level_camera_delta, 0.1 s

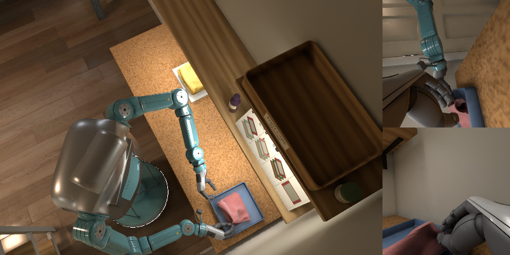R 184 1656 16, 75 56 36, 62 -38 -69, 0, tips 16 42 122, 20 56 125, 4 57 124. L 100 1626 179, 70 60 -38, 33 20 92, 22, tips 15 -28 124, 21 -66 125, 4 -66 125. Base. Camera 1698, -1 95 30, 100 1 0

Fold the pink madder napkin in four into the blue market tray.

R500500500t500508497i500492497m500498499 L498497506500500500501t500500500i500500500m500500500 B500500500
